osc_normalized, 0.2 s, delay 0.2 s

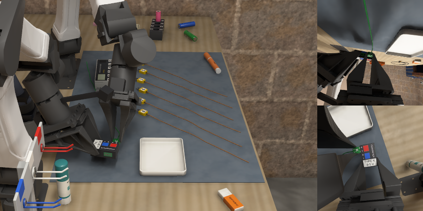R 191 -138 52, 42 -10 -90, -17 -99 3, 34. L 233 -107 54, -13 -64 -76, 98 -17 -3, 15. Camera 285 -967 656, 4 85 -52, 100 -3 3

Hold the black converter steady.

[0.000, 0.000, 0.000, 0.000, 0.000, 0.000, 0.35, 0.000, 0.000, 0.000, 0.000, 0.000, 0.000, 0.21]
